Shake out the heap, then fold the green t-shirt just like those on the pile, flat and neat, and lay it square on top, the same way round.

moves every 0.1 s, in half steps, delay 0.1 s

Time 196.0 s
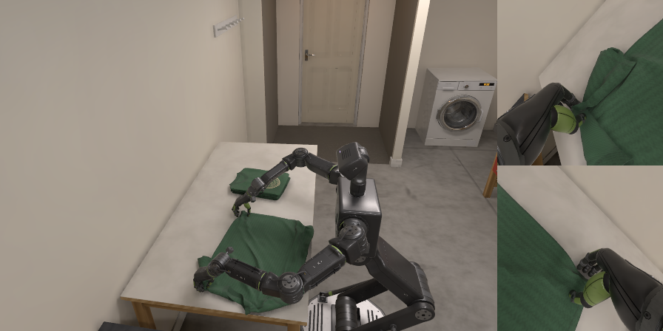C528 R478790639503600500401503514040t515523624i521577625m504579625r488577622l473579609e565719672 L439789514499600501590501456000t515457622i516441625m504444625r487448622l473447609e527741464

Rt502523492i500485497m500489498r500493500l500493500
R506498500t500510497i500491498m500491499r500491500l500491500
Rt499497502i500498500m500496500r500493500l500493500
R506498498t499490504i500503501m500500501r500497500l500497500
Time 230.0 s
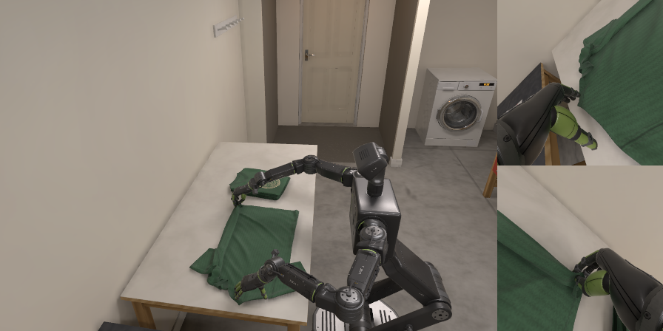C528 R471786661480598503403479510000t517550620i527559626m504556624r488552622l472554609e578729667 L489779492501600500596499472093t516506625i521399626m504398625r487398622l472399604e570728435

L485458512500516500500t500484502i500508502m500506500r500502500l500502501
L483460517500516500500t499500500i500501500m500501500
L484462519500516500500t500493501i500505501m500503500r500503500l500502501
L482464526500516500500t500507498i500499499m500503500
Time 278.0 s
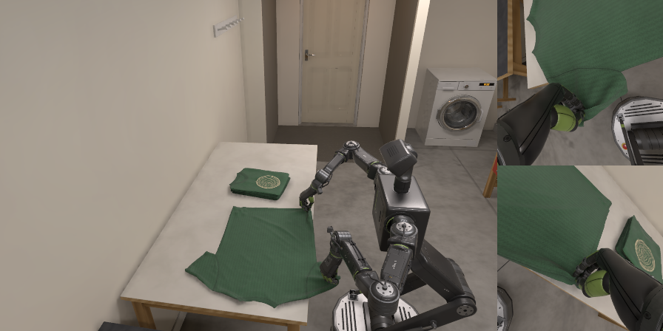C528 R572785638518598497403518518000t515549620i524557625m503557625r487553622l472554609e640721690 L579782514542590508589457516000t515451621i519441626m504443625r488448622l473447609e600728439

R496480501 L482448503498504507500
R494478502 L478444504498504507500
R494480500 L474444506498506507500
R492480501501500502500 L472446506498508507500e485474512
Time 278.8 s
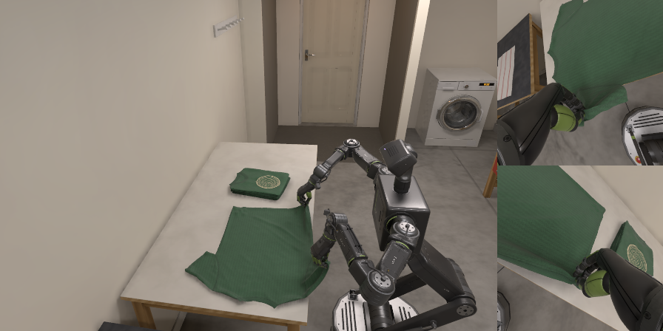C528 R568777639515599497403515518000t515549620i524557625m503557625r487553622l472554609e639718689 L567760516532595502595468507000t515451621i519441626m504443625r488448622l473447609e595721443

R484482502501500504500 L456458508500510511500
R482486503500500504500 L454464509500510511500
R484490502500500504500 L452470510500512511500
R484490504502500506500 L450474511501514513500
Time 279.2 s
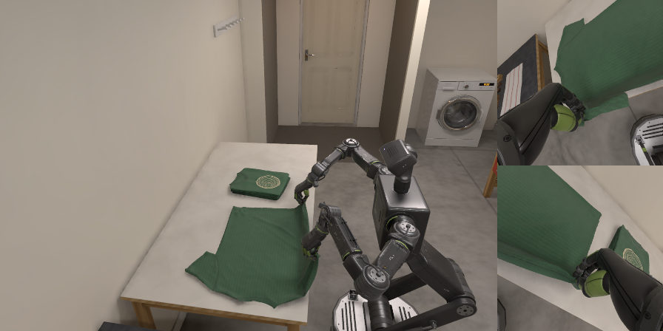C528 R564774640512599497402512518000t515549620i524557625m503557625r487553622l472554609e638717689 L556751518525597500597475499000t515452621i519441626m504443625r488448622l473447609e591718446

R482490505502500506500 L446476510501514513500
R480490503500500506500 L446478510500514511500
R480492503500500506500 L444482511502514510500
R480492503502500506500 L442486512502514512500
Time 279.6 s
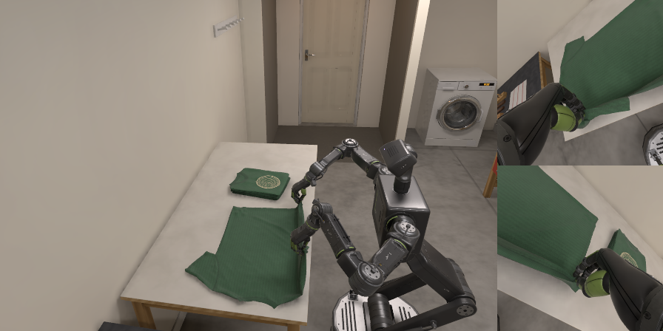C528 R559772641508600498402508518000t515549620i524557625m503557625r487553622l472554609e636716688 L544747521517599498598483489000t515452621i519441626m504443625r488448622l473447609e587717449

R482494503501500504500 L442492510502514510500
R480498503500500504500 L443496509501514508500
R480500503 L442502512501514508500e485500517
R480502503501500502500 L442508512502514506500
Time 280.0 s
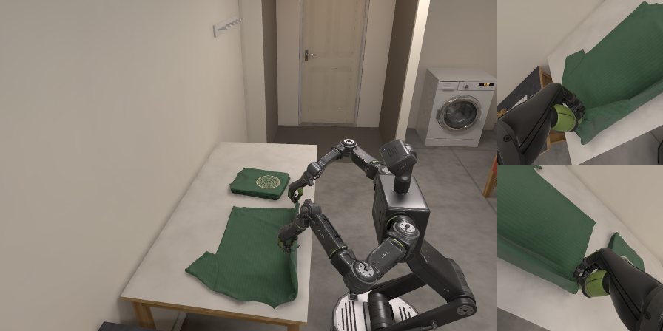C528 R554772642505600499402505518000t515549620i524557625m503557625r487553622l472554609e634717688 L530746523510599497597490478000t515452621i519441626m504443625r488448622l473447609e584718453

R480504503 L442514512502512506500
R480504503501500502500 L443518509502512506500
R482504503 L445518508502514506500
R482506503 L448520509501514504500
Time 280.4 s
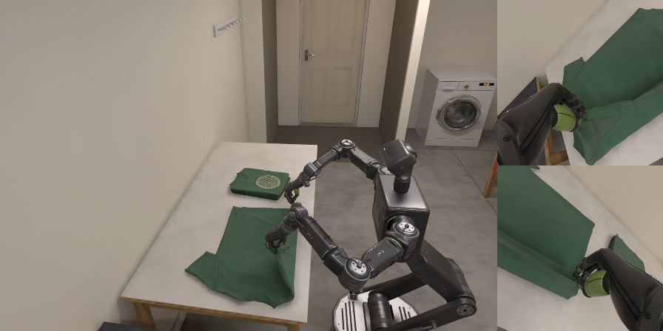C528 R549773642504600499402504518000t515549620i524557625m503557625r487553622l472554609e631717686 L517749526506600498594493468000t515452621i519441626m504443625r488448622l473447609e580719457

R482508503501500502500 L450524511501512504500
R484510504 L452530510501510504500
R486512503 L453536507501510504500
R486512503 L455540507501510502500
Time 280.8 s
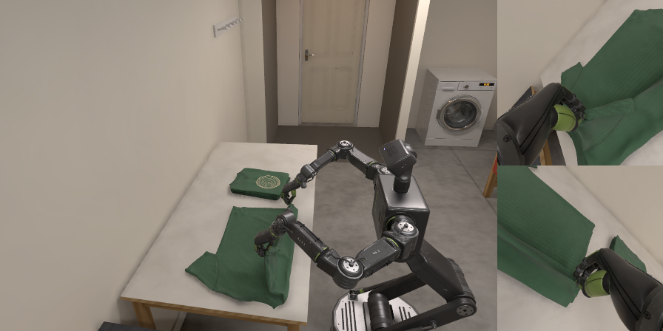C528 R545776643504600500402504518000t515549620i524557625m503557625r487553622l472554609e629718685 L506756528504600498591495459000t515452621i519442626m504443625r488448622l473447609e576723462

R485514501 L460544507501510502500
R488514502 L466546507501510502500e487516522
R490516502 L470548505501510502500e487516522
R490516502e492502497 L472548504501508502500
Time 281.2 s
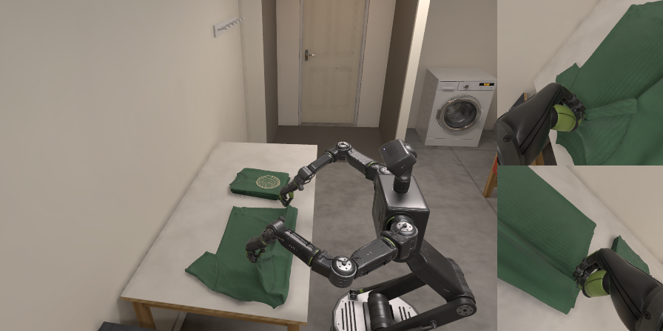C528 R542779644504600500402504518000t515549620i524557625m503557625r487553622l472554609e626719684 L496766530504600498588496452000t515452621i519442626m504443625r488448622l473447609e573727468

R494516500 L478548504
R494510500 L484542504501504502500
R497512499 L489534500
R500506500 L494520500
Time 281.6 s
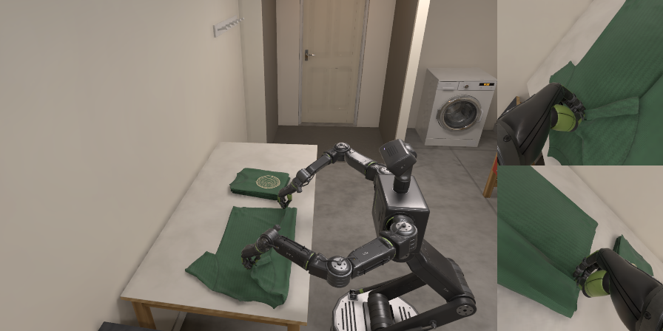C528 R540783644504600500402504518000t515549620i524557625m503557625r487553622l472554609e624720683 L492776531503600498586496449000t515452621i519442626m504443625r488448622l473447609e571731472

R500502500 L500510500
hold
hold
L502496499500502500500
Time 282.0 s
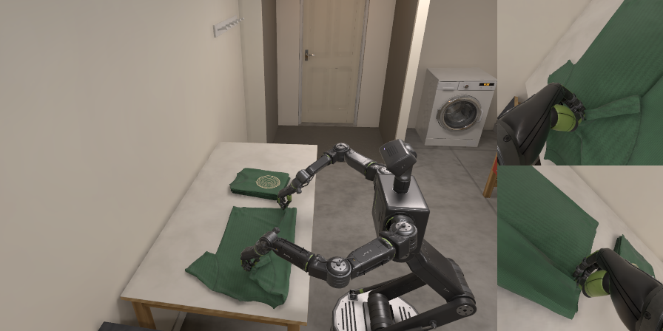C528 R539784644504600500402504518000t515549620i524557625m503557625r487553622l472554609e624720683 L491779531503600498586497449000t515452621i519442626m504443625r488448622l473447609e571733472

hold
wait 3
R504496499
hold
L502498499
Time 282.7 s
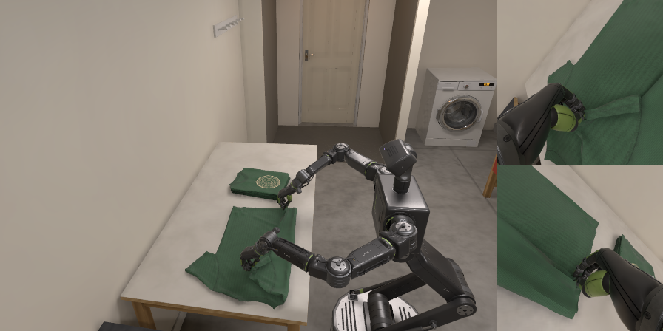C528 R540784644504600500402504518000t515549620i524557625m503557625r487553622l472554609e624720683 L491779531503600498585497448000t515452621i519442626m504443625r488448622l473447609e571733472

R502498499
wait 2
R502500499 L502500499
L500504500497500499500
R500502500499500498500 L500508500497502497500
R500504500 L501512502
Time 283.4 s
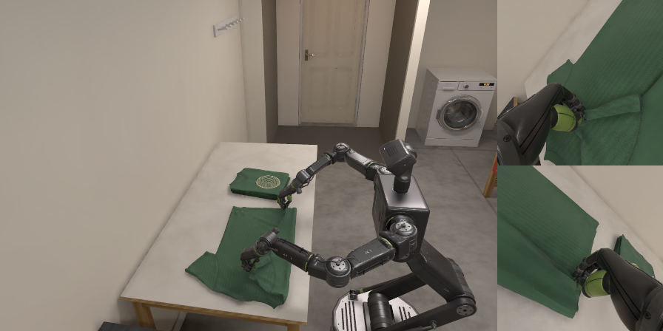C528 R540784644504600500402504518000t515549620i524557625m503557625r487553622l472554609e624720683 L491780531504600497585495448000t515452621i519442626m504443625r488448622l473447609e571733473

R500504500499500498500 L500516500499502496500
R500504500499500498500 L500518500498502494500
R500504500499500498500 L501516502498502494500
R500504500499500498500 L500514500497502497500
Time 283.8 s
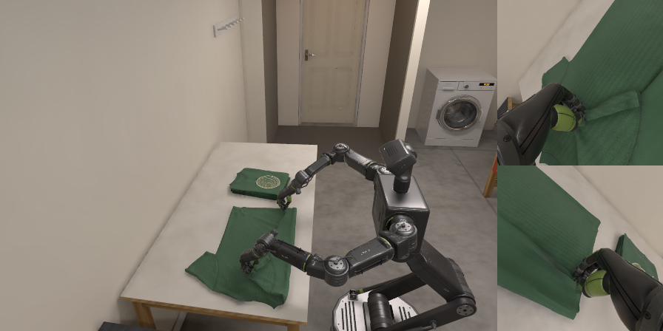C528 R539785644506600499402506518000t515549620i524557625m503557625r487553622l472554609e623721683 L490783531507600496584492447000t515452621i519442626m504443625r488448622l473447609e570734476

R502502499 L502510499497502499500
R502502499499500498500 L502506499
hold
hold
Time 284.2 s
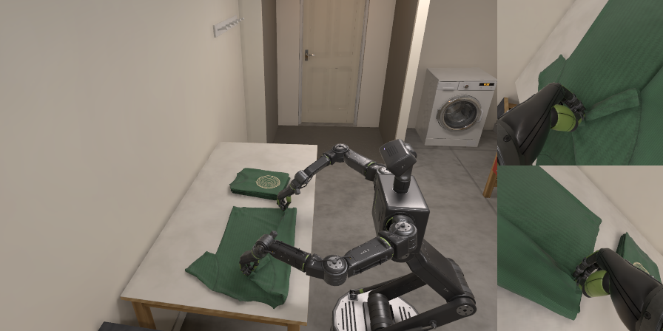C528 R539786644507600498402507518000t515549620i524557625m503557625r487553622l472554609e623721682 L490786531508599494583490446000t515452621i519442626m504443625r488448622l473447609e569735477

hold
R499496498t504521489i496484493m501491496 L500496500t504479488i501520491m501508496l500499500
R497496499t502507497i497492497m501496498r500504500l500504500 L498496501t502493496i501511495m501503498r500496500l500495500
R496494501t501490503i498501500m501502500r500508500l500507500 L498494501t500510502i500501499m500497500r500492500l499491500
R496494501t501483503i500504500m501505500r500508499l500507500 L497494499t498517504i497496500m500494501r500490500l500492500
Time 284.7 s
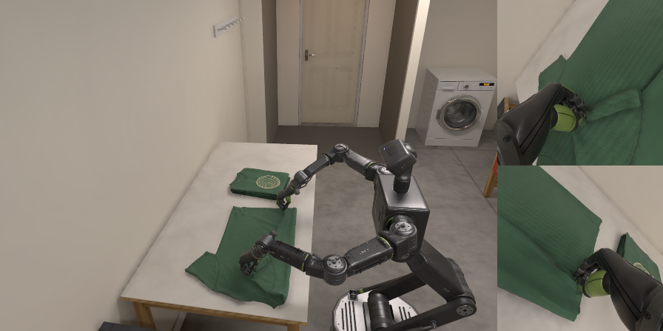C528 R539786644507600498402507518000t514548621i521558625m504558625r487555622l472556609e622721682 L490786531508600494583490446000t517451620i523442625m504444624r488446622l473444609e569735478

Rt502479503i499507500m500507500r500509500l500509500 L497494499t499522505i498492500m500491501r500492500l499491500
R497496499t501486502i500506501m500505501r500505500 L498496501i499493500m500494501r500494500l500494500
R497496499t500492501i500506500m500505500r500506500l500507500 L498496501t500509500i500493500m500494500r500494500l500493500
R497494499t500495500i500505500m500505500r500506500l500507500 L498496501r500495500l501495500
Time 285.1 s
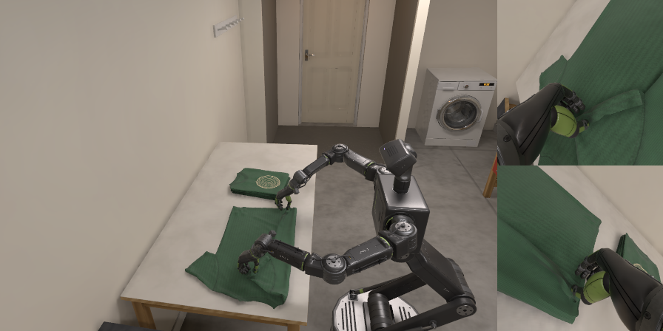C528 R538786645507600498402507518021t515528624i521564626m504564625r487564622l472566609e622721682 L489785531508600494583490446022t515472625i521435625m504435625r488436622l472434609e568735479

R498494501t500496500i500505500m500506500r500506500l500506500 L498496501t500504500i500495500m500495500r500494500l501494500
R498496501m500504500 L498494501i500497500
Lt500502500
Ri500501500
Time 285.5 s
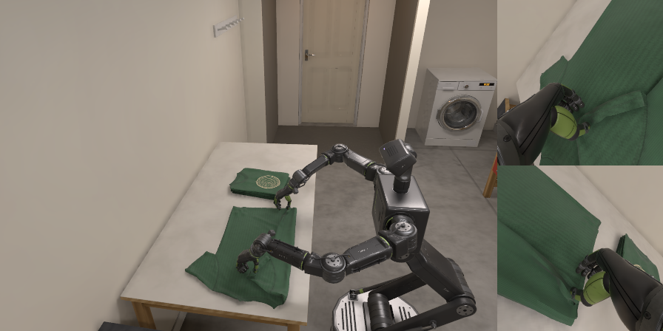C528 R537785645507600498402507518031t515524624i521570626m504570625r487570622l472572609e621721681 L488784532508600494583490446032t515477625i521430625m504430625r488430622l473427609e568734480

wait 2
R502492499t500499500i500501500r500501500l500501500 L502492499i500499500r500499500l500499500
R500486500501500502500t500497500i500502500m500502500r500502500l500503500 L502486499t500502500i500497500m500498500r500498500l500498500
R500478500501500504500r500502500 L502476499503502501500r500498500
R500472500501500504500t500496500i500504500m500504500r500504500l500504500 L502470499504504505500t500504500i500496500m500496500r500496500l500496500
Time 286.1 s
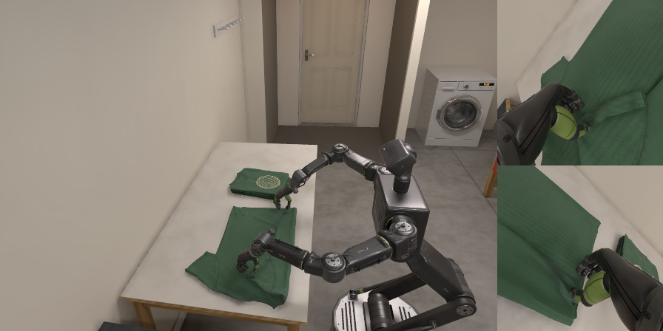C528 R537784645507600499402507518033t515523624i521571626m504571625r487572622l472574609e621720682 L488783532508599494583490446033t515477624i521429625m504429625r488428622l473426609e568734480

R497466499501502504500i500503500 L503466501i500498500
R496464500500502504500t500496500i500504500m500504500r500504500l500504500 L503464503504502505500t500504500i500496500m500496500r500496500l500496500
R492466501500500504500 L508466505504504505500
R488468502501500504500t500496500i500503500m500503500r500503500l500503500 L516472509504504505500t500504500i500497500m500497500r500497500l500497500
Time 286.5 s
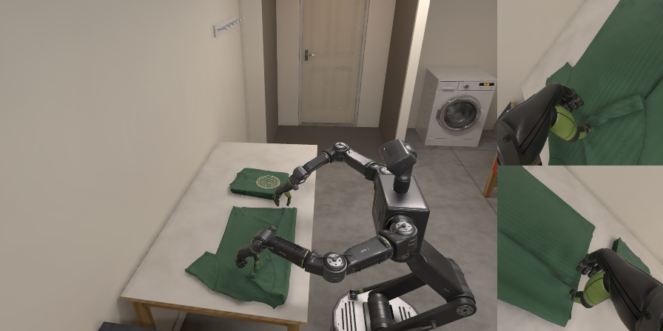C528 R536778645503600499402504519041t515519624i521575626m504575625r487576622l472578609e622718682 L488777532505600497583494444041t515481624i521425625m504425625r488424622l473422609e568732478

R485470501501502504500 L522476513504504505500i500498500
R485474501501502504500i500502500m500502500r500503500l500502500 L524480512t500503500i500498500m500498500r500497500l500497500
R487480501r500502500 L521484511501502504500m500498500r500498500
R492486501501500502500t500499500i500501500m500501500 L518490508l500499500e503490490
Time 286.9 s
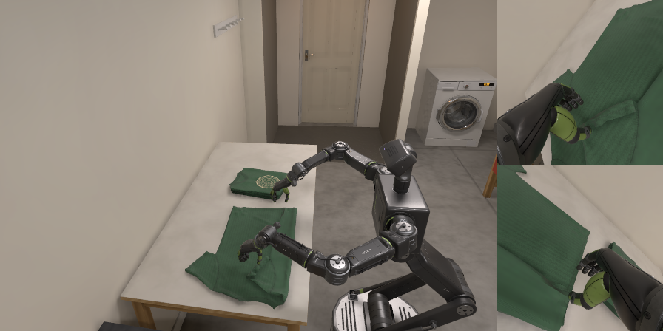C528 R532772646501600500402501519048t515515624i521578626m504578625r487579622l472581609e621716681 L492771535502600499581498442048t515485624i521422625m504422626r487421622l473419610e570731474

R496492501 L510496503e502492495
hold
L503498501
hold
